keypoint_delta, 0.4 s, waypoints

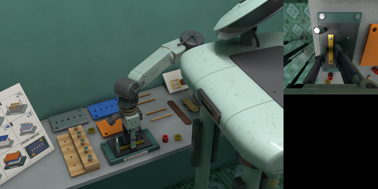R -86 937 1048, 0 100 0, -40 0 92, 23. Base. Camera 1774, -3 57 82, 100 5 0

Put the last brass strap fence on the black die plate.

R520423522501499497497499505
